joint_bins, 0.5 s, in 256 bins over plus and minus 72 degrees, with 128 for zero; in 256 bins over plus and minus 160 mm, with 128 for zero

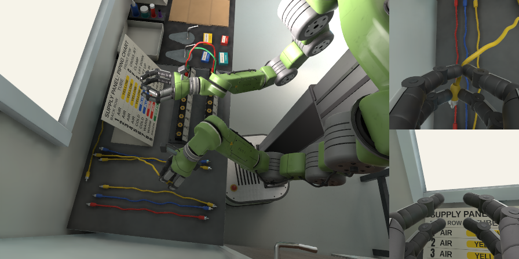R joints -20 -39 45 104 118 28 -41, 565 -117 1098, 100 -1 10, 0 -100 -9, 22, tips 19 -19 147, 18 19 147, -18 19 147, -18 -19 147. L joints -18 -9 32 113 19 -131 120, 517 182 992, 56 32 -76, -19 -85 -49, 0, tips 18 16 145, 18 3 143, -18 -9 144, -18 12 146. Torso joints 709. Base. Camera 460 336 1776, -6 -38 -92, -100 9 3

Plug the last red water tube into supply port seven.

128 128 128 128 128 128 128 45 128 128 128 128 128 128 128 128 128 128 128 128 131 106 149 115 167 96 165 0 128 128 128 128 128 128 128 128 128 128 128 128 128 128 128 128
